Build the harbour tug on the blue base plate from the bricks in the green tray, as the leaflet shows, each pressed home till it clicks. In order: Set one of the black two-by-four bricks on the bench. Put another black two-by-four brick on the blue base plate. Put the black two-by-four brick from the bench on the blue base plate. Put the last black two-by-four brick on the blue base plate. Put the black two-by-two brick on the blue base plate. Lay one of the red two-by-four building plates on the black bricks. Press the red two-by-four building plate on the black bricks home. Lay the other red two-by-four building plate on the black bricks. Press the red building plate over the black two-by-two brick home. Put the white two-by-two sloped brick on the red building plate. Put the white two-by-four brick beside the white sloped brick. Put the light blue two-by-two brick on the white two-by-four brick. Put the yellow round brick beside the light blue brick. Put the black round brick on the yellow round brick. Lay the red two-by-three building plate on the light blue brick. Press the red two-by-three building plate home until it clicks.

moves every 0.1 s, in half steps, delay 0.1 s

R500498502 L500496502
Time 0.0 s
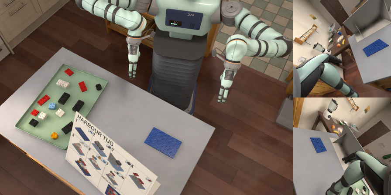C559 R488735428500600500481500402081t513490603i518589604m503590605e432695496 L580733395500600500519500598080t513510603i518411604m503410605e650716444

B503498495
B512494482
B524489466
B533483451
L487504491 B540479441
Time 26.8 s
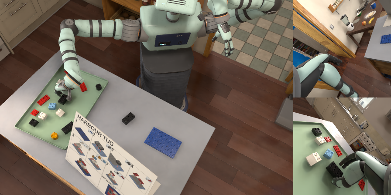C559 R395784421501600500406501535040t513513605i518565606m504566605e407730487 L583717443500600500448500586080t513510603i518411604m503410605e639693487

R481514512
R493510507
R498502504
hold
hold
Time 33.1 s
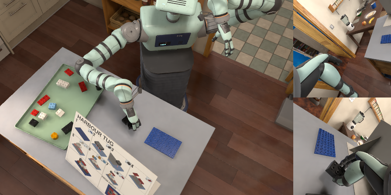C559 R489784380499600502539502408027t513519605i518558606m503558605e423758448 L583717443500600500448500586080t513510603i518411604m503410605e639693487

R590500461498436498500
R579506467500444500500
R563514474500450500500
R546526483498458498500t500515497
R529530491498472498500
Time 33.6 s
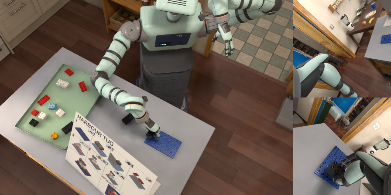C559 R510786371499600502581502442027t514519604i518558605m503558605e443765434 L583717443500600500448500586080t513510603i518411604m503410605e639693487

R512526497498486500500
R504516500
R500506502
hold
hold
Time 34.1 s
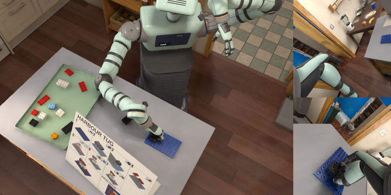C559 R513792369499600501587501450027t513519605i518558605m503559605e448769433 L583717443500600500448500586080t513510603i518411604m503410605e639693487

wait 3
R498498502
hold
R498496502
hold
hold
R498500502502502500500t501518495i500487496
R496504502502504500500t502527491i499482494m500492498
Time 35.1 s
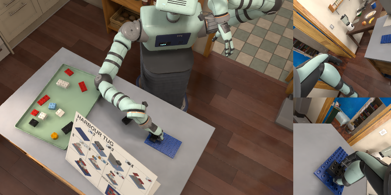C559 R512792369499600501587501450027t513519605i518558605m503559605e447769433 L583717443500600500448500586080t513510603i518411604m503410605e639693487

Rt503529489i499480493m500491497
hold
hold
R498496504500500498500
R498498504498502498500
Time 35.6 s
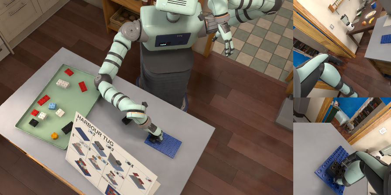C559 R512793369499600502586502448026t512520604i517558605m503558605e447769433 L583717443500600500448500586080t513510603i518411604m503410605e639693487

R500500504
R500502504
R500506502
R500508502
R500514502
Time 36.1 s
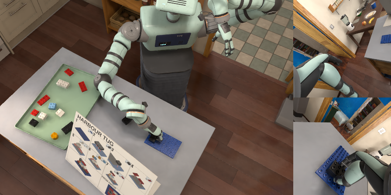C559 R512794370500600501585501448026t512520604i517557605m503558605e446770434 L583717443500600500448500586080t513510603i518411604m503410605e639693487

R500520502
R498524502
R498526500
R500522500
hold
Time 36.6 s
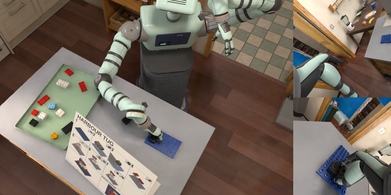C559 R512795370500600500585500448026t512519604i517557605m503558604e446771434 L583717444500600500448500586080t513510603i518411604m503410605e639693487

hold
R498514502t503522494i500485496m501493499
R498508502t501508499i500495499m500498500
R498502502t500499500i500501500m500501500
R498498502t500499500
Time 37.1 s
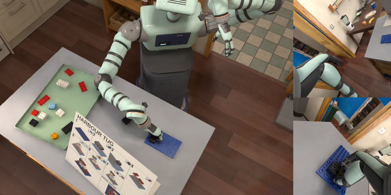C559 R512795370500600501585500448027t512518604i517557605m503558605e446771434 L583717443500600500448500586080t513510603i518411604m503410605e639693487

R498496502t500499500i500502500m500502500
Rt500498500i500502500m500502500
Rt500495500i500506500m500506500
Rt500489500i500511500m500511500
R500490502t501486500i500515500m500516500
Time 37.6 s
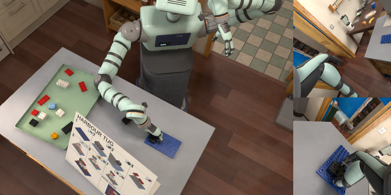C559 R511795370500600501585501448036t512514604i517562605m503563605e446771434 L583717443500600500448500586080t513510603i518411604m503410605e639693487

R500482502t501484500i500517500m500518500
R500474502t501488500i500513500
R498466504
R491464509
R484466514500502500500
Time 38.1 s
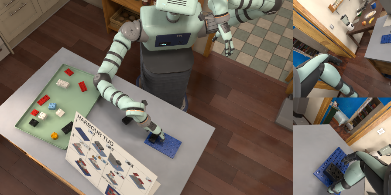C559 R511789370500600501585501448073t513496604i517582605m503582605e446768433 L583717443500600500448500586080t513510603i518411604m503410605e639693487

R478474517500516500500
R476484521500532498500m501500500
R471490526500548500500e462496523
R465492528500560500500
R461494531500564500500
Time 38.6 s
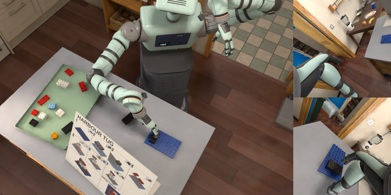C559 R504784375500600500567500426074t513496604i517582605m504583605e438765437 L583717443500600500448500586080t513510603i518411604m503410605e639693487

R459496531500566500500
R461498531502566500500
R461498531502568500500
R461496531500568500500
R462496533502566500500
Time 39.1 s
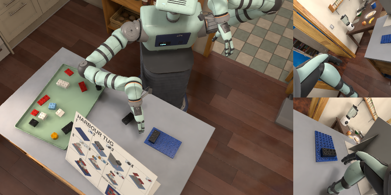C559 R493784383501600500509500400074t513496604i517582605m504583605e428757443 L583717443500600500448500586080t513510603i518411604m503410605e639693487

R462498533502566502500
R461498531502568502500
R461500531502566502500
R463502528502562502500
R473506523500552502500
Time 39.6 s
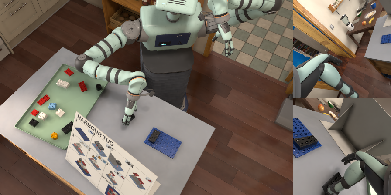C559 R482785391501600500449500414074t513496604i517582605m504583605e426747445 L583717443500600500448500586080t513510603i518411604m503410605e639693487

R478510519500540502500
R485512514502522500500
R493514509
hold
R500500502
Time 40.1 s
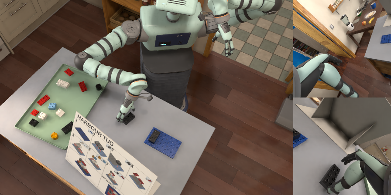C559 R477789395501600500430501429074t513496604i517582605m504583605e427743445 L583717443500600500448500586080t513510603i518411604m503410605e639693487

R500498502
hold
hold
R504506502500500502500
R506518503
R506524503
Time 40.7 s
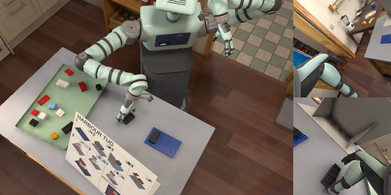C559 R478790395500600501430500429074t513496604i517582605m504583605e427744444 L583717443500600500448500586080t513510603i518411604m503410605e639693487

R504522502498502500500
R502516502
R502512504500500500500
hold
R500498502
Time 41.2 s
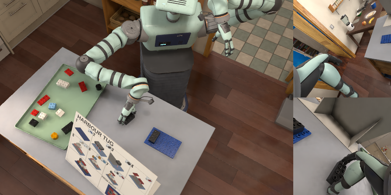C559 R479796395500600500429500429074t513496604i517582605m504583605e428747443 L583717443500600500448500586080t513510603i518411604m503410605e639693487

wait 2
Rt500503500i501498500m500496500
Rt500506500i501495500m500494500
hold
Rt500505500i500496500m500495500
Rt500505500i500495500m500495500
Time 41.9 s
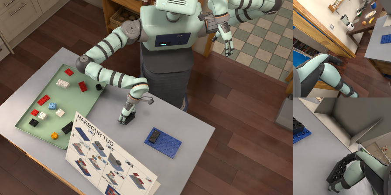C559 R479796395500600500429500429063t513502604i518577605m504577605e428747443 L583717443500600500448500586080t513510603i518411604m503410605e639693487

Rt500505500m500495500
Rt499500500i500499500m499500500
Rt500506500i500498500m500499500
Rt500512500i500495500m500497500
Rt501517500i499492500m500495500
R500496502t501515500i499491500
R500488502t501515500i499490500m500493500e502506498
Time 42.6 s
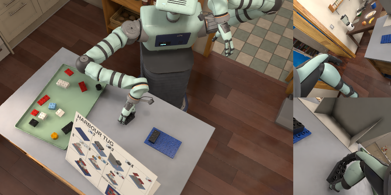C559 R479796395500600500429500429059t513504604i518575605m504576605e428747443 L583717443500600500448500586080t513510603i518411604m503410605e639693487

R500478502i500490500
R504468500
R508458497
R525450487500496500500
R543448473500492500500
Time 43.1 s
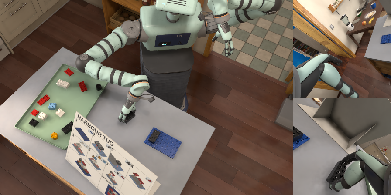C559 R480788394500600500430500429059t513504605i518575605m503575605e428745443 L583717443500600500448500586080t513510603i518411604m503410605e639693487

R559464457500488500500
R572482447498486500500
R578494445498486500500
R578496445498486500500e580534457
R577498449498484498500
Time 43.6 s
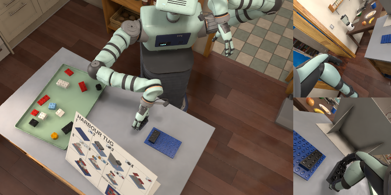C559 R498782380499600501438500421059t513504605i518575605m504575605e443744433 L583717443500600500448500586080t513510603i518411604m503410605e639693487

R571498451498486498500
R561500457498488500500
R554504463496488500500
R543510473496490498500t500516499
R532514478498494498500
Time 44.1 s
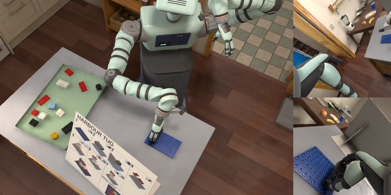C559 R515783368499600500448500415059t513504605i518575605m504575605e462750426 L583717443500600500448500586080t513510603i518411604m503410605e639693487

R519516488
R507514495
R502508500
hold
hold
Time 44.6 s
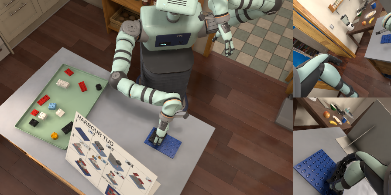C559 R519787365500600500449500414059t513504604i518575605m504575605e468754425 L583717443500600500448500586080t513510603i518411604m503410605e639693487

hold
R498510502500498502500t500523498i500485500m500491499
R498522502503498506500t501530495i499481498m500489498
R498524504t501531495i499480498m500488498
R498518504500500502500
R496508504
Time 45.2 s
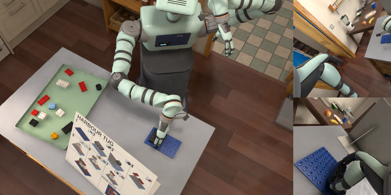C559 R519791365497600501450500413058t512504604i517574605m503575605e468756425 L583717443500600500448500586080t513510603i518411604m503410605e639693487

R495500505
R496498504
hold
R498498502
hold
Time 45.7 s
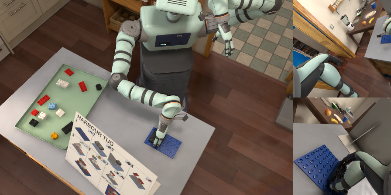C559 R519793365497600501450499413058t512504605i517574605m503575605e468757425 L583717443500600500448500586080t513510603i518411604m503410605e639693487

hold
hold
R498496504500500498500
R498498504500500496500
R498502502
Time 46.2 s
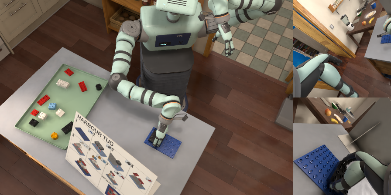C559 R518793365498600501450500413058t512504605i517574605m503575605e467757425 L583717443500600500448500586080t513510603i518411604m503410605e639693487

R498504502
R500508502
R500514502
R498520502
R498524502
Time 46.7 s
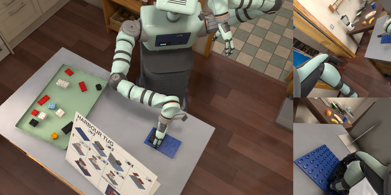C559 R518794365498600500450499413058t512504604i517574605m503575605e467758425 L583717444500600500448500586080t513510603i518411604m503410605e639693487

R498526502
R498522502
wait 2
R498514502t501516499i500490500m500494500
R498508502t500501500i500500501m500500501
R498502502t500499500i500501500m500501500
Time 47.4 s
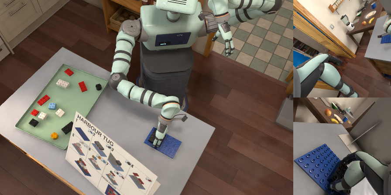C559 R518795365498600500450499413058t512504604i517575605m503575604e467758425 L584717444500600500448500586080t513510603i518411604m503410605e639693487

R498494502t500499500i500502500m500502500
R498492504t500499500i500502500m500502500
Rt500498500i500503500m500503500
Rt500492500i500507500m500507500
R500494504t501494500i500505500
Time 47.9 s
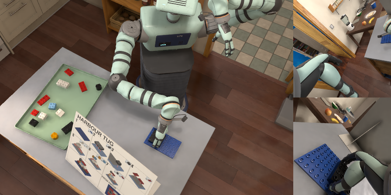C559 R518795365499600501450500413064t512501604i517578605m503578605e467758425 L583717443500600500448500586080t513510603i518411604m503410605e639693487

R500490502m500503500
R500484502t501500500
R498474502
R496466502
R491462507
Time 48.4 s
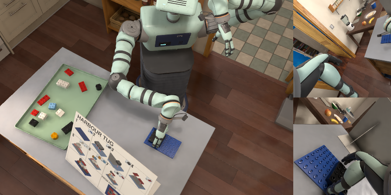C559 R518792365498600501450500413075t513496604i517583605m503583605e467756425 L583717443500600500448500586080t513510603i518411604m503410605e639693487

R479462512
R452468520500502500500
R427478531500504500500
R412488538502506500500
R404494541502508500500
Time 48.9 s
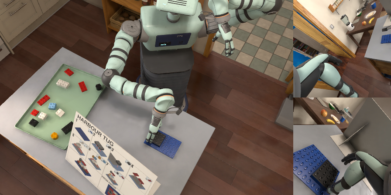C559 R509783369499600500449499414074t513496604i517583605m503583605e457751427 L584717443500600500448500586080t513510603i518411604m503410605e639693487

R404496541502508500500
R404498541502508500500e419500546
R404498541502506500500e421500551
R402496542500506502500e426494557
R402498542500508502500e429492563
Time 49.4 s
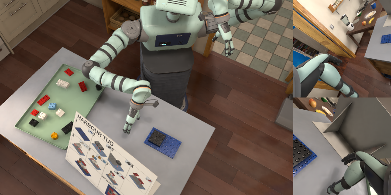C559 R483783380500600500444500417074t513496604i517583605m503583605e433749439 L583717443500600500448500586080t513510603i518411604m503410605e639693487

R404498541502508500500
R404498541502508500500
R404496541502506502500
R404496541502506500500
R404496541500508500500
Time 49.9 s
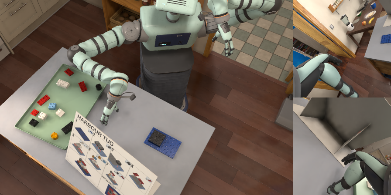C559 R456783391499600501439500421074t513496604i517583605m503583605e414744459 L583717443500600500448500586080t513510603i518411604m503410605e639693487

R404496539500508500500
R405494533500506500500
R403494515500506500500
R405496493500506502500
R414498468500506502500
